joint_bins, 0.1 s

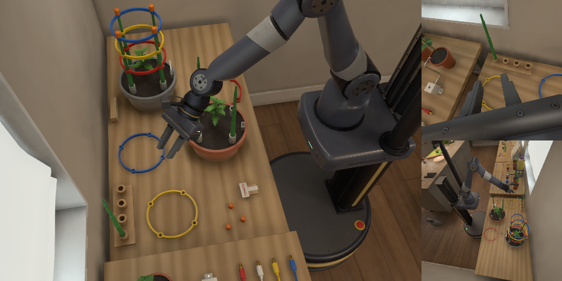R joints -3 37 91 61 23 99, 631 106 333, 59 37 -72, 53 -85 0, 32. Torso joints 582. Base. Camera 598 684 1213, -9 -55 -83, -98 17 -1

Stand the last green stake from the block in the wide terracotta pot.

125 139 111 114 130 143 75 128 128 128 128
